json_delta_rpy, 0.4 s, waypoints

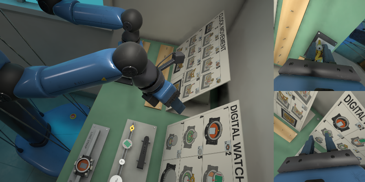R 630 -254 1078, 61 -4 -79, 45 -80 39, 38. L 509 20 956, 0 0 -100, -100 -6 0, 26. Base. Camera 478 -520 1520, 8 58 -81, 100 -6 5

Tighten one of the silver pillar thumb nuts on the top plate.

{"right": {"position": {"x": -0.1, "y": 0.1, "z": 0.1}}, "left": {"position": {"x": -0.6, "y": 0.0, "z": 0.2}, "rotation": {"roll": -0.3, "pitch": -0.1, "yaw": 29.3}, "grip": 0.00}, "base": {"forward": 0.1, "left": -0.1, "turn_left": 0.0}}
